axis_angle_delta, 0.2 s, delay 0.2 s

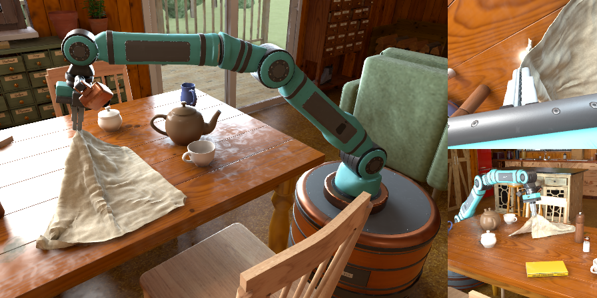R 1093 -49 916, 24 -1 -97, -97 -5 -24, 2. Camera 979 909 1331, -29 -82 -49, -94 33 0

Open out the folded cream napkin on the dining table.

position: -4.4 -2.1 -3.1; rotation: 0.05 1.00 0.04 4.3; gripper: 0.4
